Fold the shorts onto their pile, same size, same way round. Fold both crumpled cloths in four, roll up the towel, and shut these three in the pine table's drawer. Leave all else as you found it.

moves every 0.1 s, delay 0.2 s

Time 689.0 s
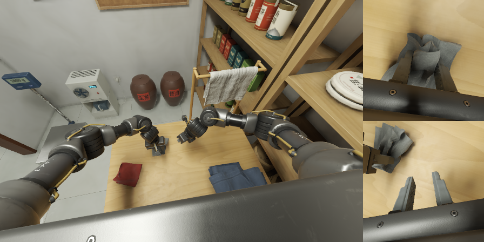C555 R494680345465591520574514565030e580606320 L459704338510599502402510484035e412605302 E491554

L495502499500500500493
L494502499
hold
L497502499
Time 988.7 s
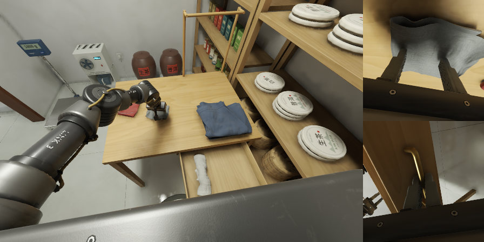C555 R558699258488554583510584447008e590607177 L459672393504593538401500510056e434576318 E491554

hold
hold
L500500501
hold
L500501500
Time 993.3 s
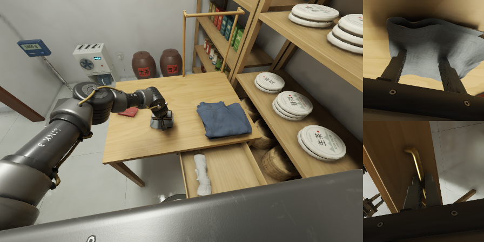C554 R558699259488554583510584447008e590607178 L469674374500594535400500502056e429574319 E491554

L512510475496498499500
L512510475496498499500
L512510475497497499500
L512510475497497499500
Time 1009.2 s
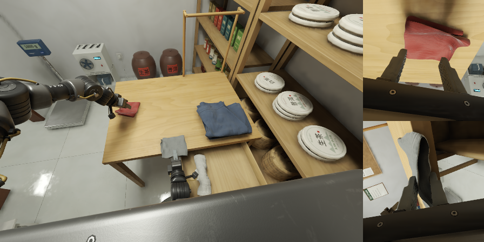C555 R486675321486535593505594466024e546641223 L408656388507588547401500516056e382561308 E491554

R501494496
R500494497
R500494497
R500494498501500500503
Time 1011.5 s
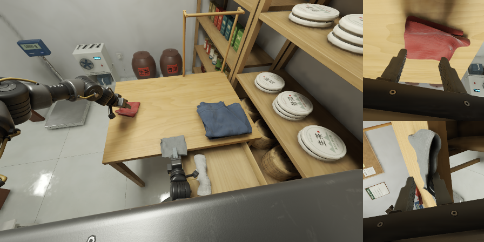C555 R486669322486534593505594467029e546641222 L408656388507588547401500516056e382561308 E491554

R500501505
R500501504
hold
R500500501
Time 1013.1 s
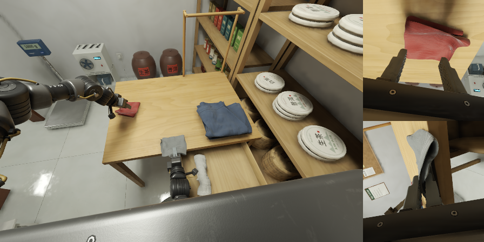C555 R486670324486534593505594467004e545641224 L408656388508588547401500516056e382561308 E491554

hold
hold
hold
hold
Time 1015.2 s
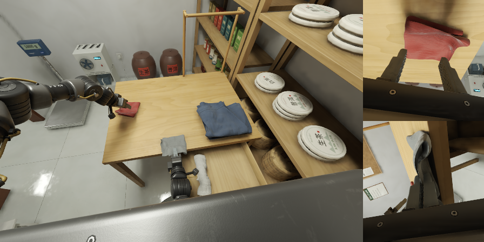C555 R487669324485536592506593465003e547641224 L408656388508588547401500516056e382561308 E491554

R516479497494497499500
R519479498495498499500
R521480497495499499500
R522483497496499499500
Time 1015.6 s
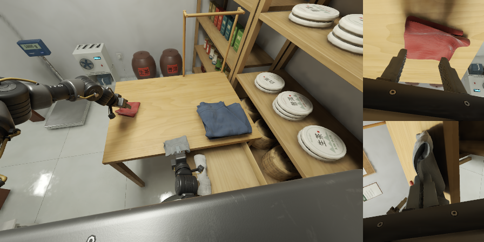C555 R492661323482544588509590457003e551641221 L408656388508588547401500516056e382561308 E491554

R522487496496499499500
R524491496497499499500
R525495496497500499500e518501498
R526498495497500499500e521500497
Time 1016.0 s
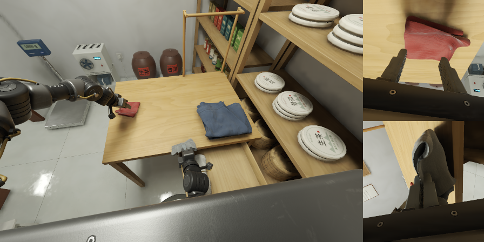C555 R499655322481548585510587453003e553641220 L408656388508588547401500516056e382561308 E491554

R527499494e522499496
R528499493498501500500e523498493
R529499494498501500500
R530499496498501499500
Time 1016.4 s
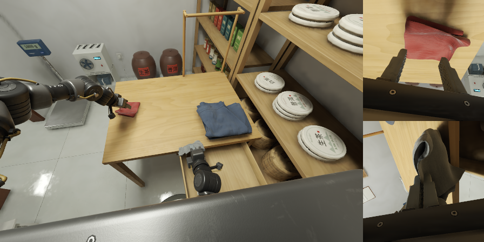C555 R510654320482552583511585449003e563641218 L408656388507588547401500516056e382561307 E491554

R529500498498501499500
R528500500498501499500
R528501501498502500500
R528502501
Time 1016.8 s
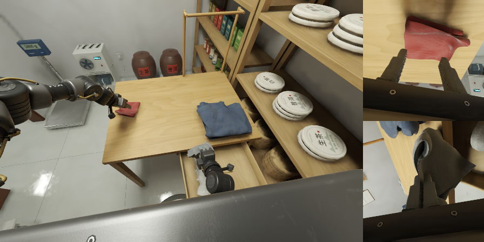C555 R520653318483554582511584447003e570640217 L408656388507588547401500516056e382560308 E491554

R528502502498502500500
R528502502
R528503502498501499500
R529504502498501499500
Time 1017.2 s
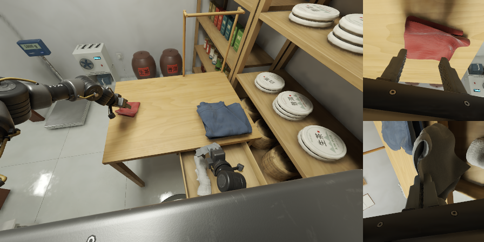C555 R531654319484556582510583445003e582638219 L408656388508588547401500516056e382560308 E491554

R529504503498502500500
R527504503499502500500
R525504503
R521504502499501499500
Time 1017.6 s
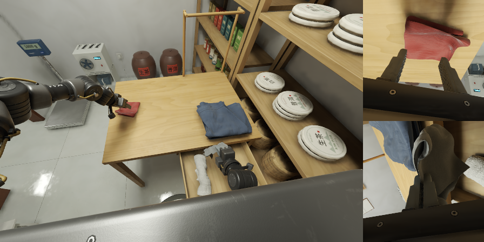C555 R541655320486558581510582443003e596634222 L408656388508588547401500516056e382560308 E491554

R516503502
R510502501
R506501501499500500500
hold
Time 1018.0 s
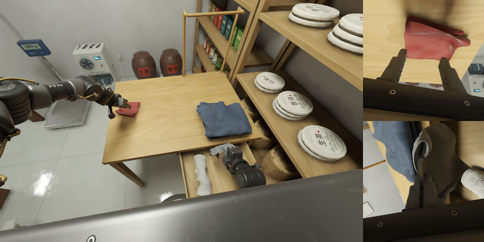C555 R549657321488558580509581442003e607629225 L408656388507588547401500516056e382560308 E491554

hold
hold
hold
hold
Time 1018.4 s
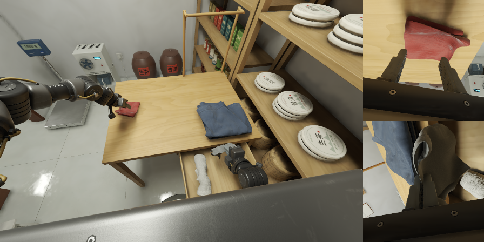C555 R551657321488559580509581442003e610628227 L408656388507588547401500516056e382560308 E491554

hold
hold
hold
hold
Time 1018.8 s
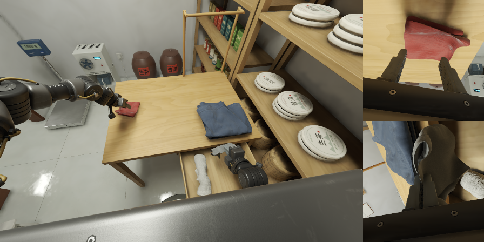C555 R551657321488559580509581442003e610628227 L408656388507588547401500516056e382560308 E491554

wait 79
R502501500
R505502501500501500500
R509503503
R513504504e519489512
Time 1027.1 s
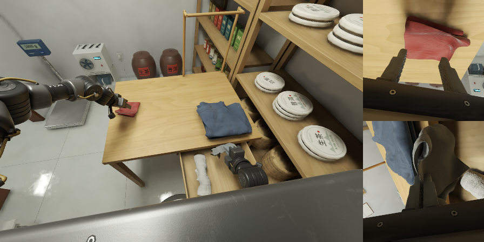C555 R551657321488559580509581442003e610628227 L408656388507588547401500516056e382560308 E491554

R516506506499501500500e525485516
R519508506
R521509507499502500500
R521508506
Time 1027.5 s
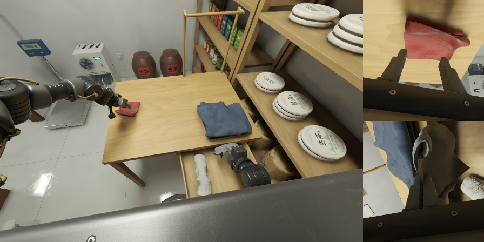C555 R555658323489559580508581442003e616624230 L408656388508588547401500516056e382560308 E491554

R518507506
R515505505499501500500
R511504504
R508503503
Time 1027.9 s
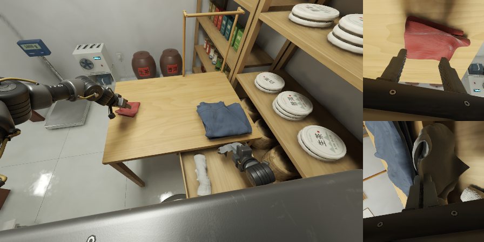C555 R564662325490559580507580441003e626617236 L408656388507588547401500516056e382561308 E491554

R504502501
hold
hold
hold
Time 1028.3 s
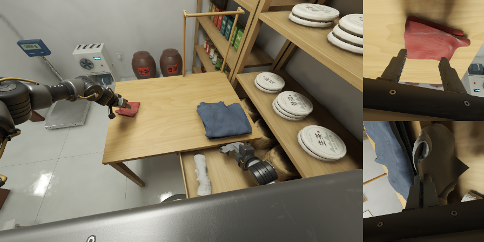C555 R566663326491560579507580440003e628615237 L408656388507588547401500516056e382561308 E491554

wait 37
Re495504491
Re487509477
Re478514465
Re472516461
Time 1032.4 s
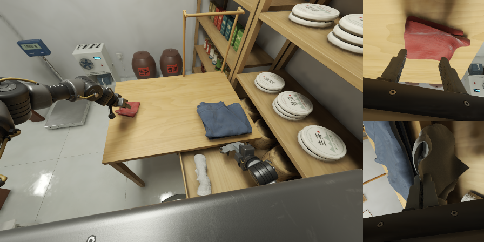C555 R566663326491560579507580440003e628615237 L408656388507588547401500516056e382560307 E491554

Re467517462
R500499500e463517464
Re458517466
Re454517470
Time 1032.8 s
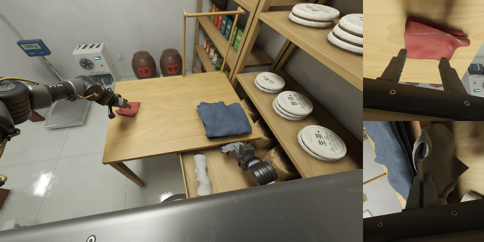C555 R566663326491560579507580440003e614622220 L408656388507588547401500516056e382560308 E491554

Re451517474
R500500500e448517478
Re446516484
Re444516489
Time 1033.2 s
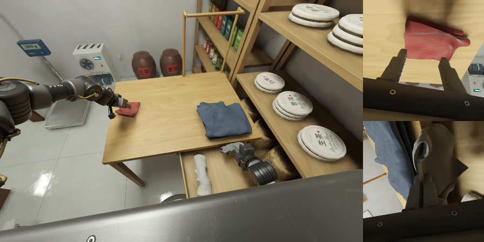C555 R566663326491560579507580440003e601627211 L408656388507588547401500516056e382561308 E491554

Re442515494
Re442514499
Re443512505
Re443511510
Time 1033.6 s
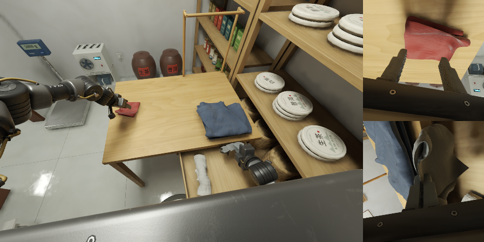C555 R566663326491560579507580440003e575634206 L408656388507588547401500516056e382561308 E491554

Re452508513
hold
hold
hold
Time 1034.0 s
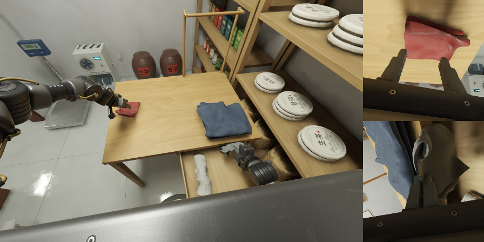C555 R566663326491560580507580440003e559637209 L408656388507588547401500516056e382561308 E491554

hold
hold
hold
R502502501
R505504502
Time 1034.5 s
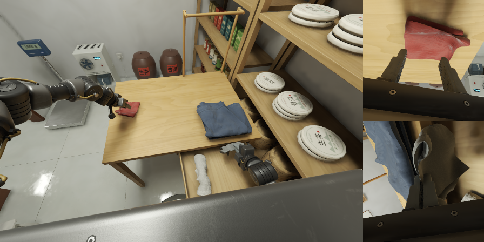C555 R566663326491560579507580440003e557638210 L408656388507588547401500516056e382561308 E491554

R510506504
R512508506
R514509507499500500500
R513509507
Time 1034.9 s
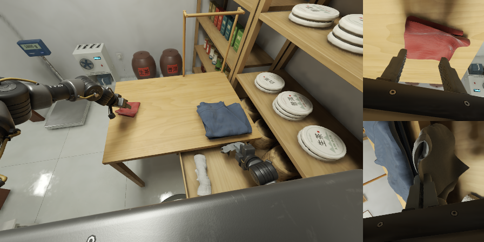C555 R568664327491560579507580440003e559638211 L408656388508588547401500516056e382561308 E491554

R514508506
R513509506499501500500
R512507505
R508506504
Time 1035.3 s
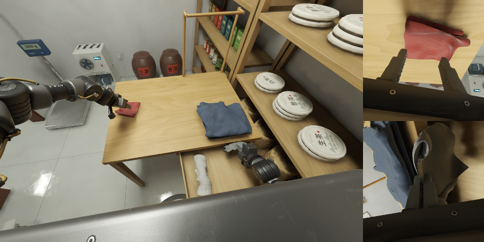C555 R573668330491561579507579440003e564639213 L408656388507588547401500516056e382561307 E491554

hold
hold
hold
hold
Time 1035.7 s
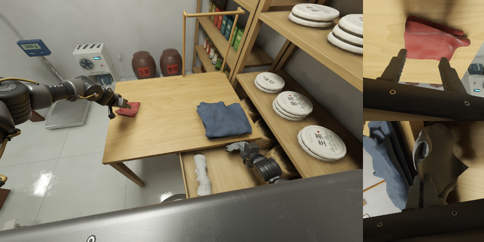C555 R576670331491561579506579439003e567639215 L408656388507588547401500516056e382561307 E491554

hold
hold
hold
hold
hold
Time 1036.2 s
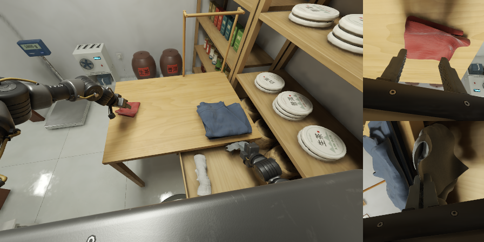C555 R576670331491561579506579439003e567639215 L408656388507588547401500516056e382561308 E491554

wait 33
R501501499
R501502497499499500500
R501504495498499499500
R501506493497499499500
R501507491496500499500
R501508489495500499500
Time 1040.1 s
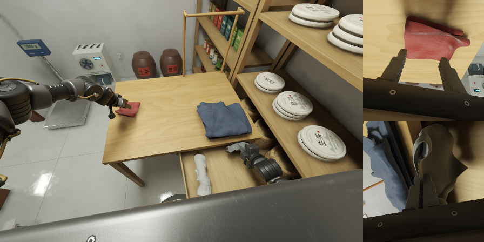C555 R577671330491562578507578438003e568639215 L408656388507588547401500516056e382561308 E491554

R501509488495499499500
R502509488495499500500
R502508489495499500500
R502506491496499500500
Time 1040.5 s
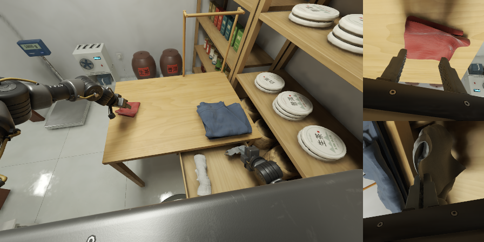C555 R577674326491567574509574434003e568638213 L408656388508588547401500516056e382561308 E491554

R501504493497499499500
R501503495
R500501497499500500500
hold
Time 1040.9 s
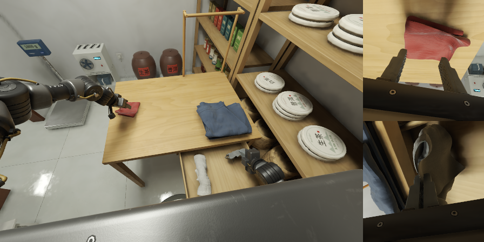C555 R578676323491570571510571430003e571637211 L408656388507588547401500516056e382561308 E491554

hold
hold
hold
hold
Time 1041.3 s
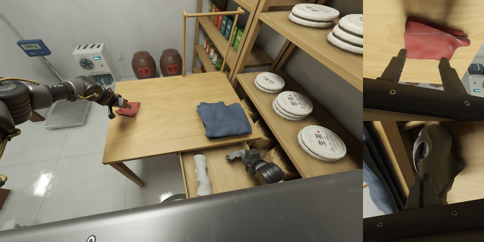C555 R578677322491571570510571430003e571637211 L408656388507588547401500516056e382561308 E491554

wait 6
R500500502
R499500504501500500500
R499499508502500500500
R498499511503500500500
R498499514504500501500
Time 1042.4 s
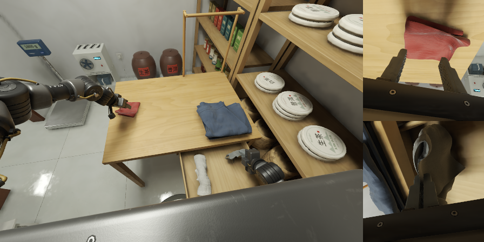C555 R578677323491570571510571430003e571638212 L408656388507588547401500516056e382561308 E491554

R497500516505500501500
R498502517505500501500e488506511
R498504515504500500500e487505511
R499506509503500500500e490503506
